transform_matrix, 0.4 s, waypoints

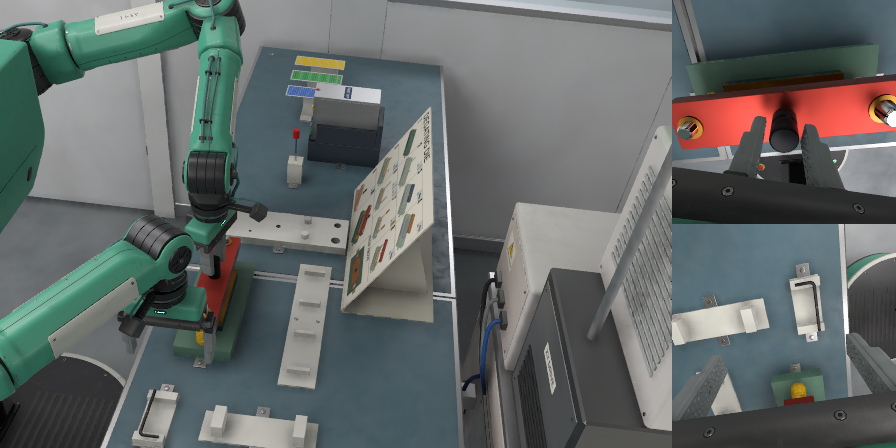R 508 -278 210, 0 -1 -100, -100 0 0, 110. L 510 3 138, 1 1 -100, -28 -96 -1, 33. Base. Camera 766 -979 1070, -2 77 -63, 99 9 7
right matrix: -0.001 -1.000 0.000 0.508 -1.000 0.001 -0.010 -0.278 0.010 0.000 -1.000 0.210; gripper: 0.110
left matrix: 0.960 -0.281 0.009 0.510 -0.281 -0.960 0.011 0.003 0.005 -0.013 -1.000 0.138; gripper: 0.033
base: 0.000 0.000 0.000

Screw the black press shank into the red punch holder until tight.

right matrix: -0.002 -1.000 0.000 0.508 -1.000 0.002 -0.010 -0.278 0.010 0.000 -1.000 0.210
left matrix: 0.770 0.638 0.008 0.510 0.638 -0.770 0.011 0.004 0.013 -0.003 -1.000 0.139
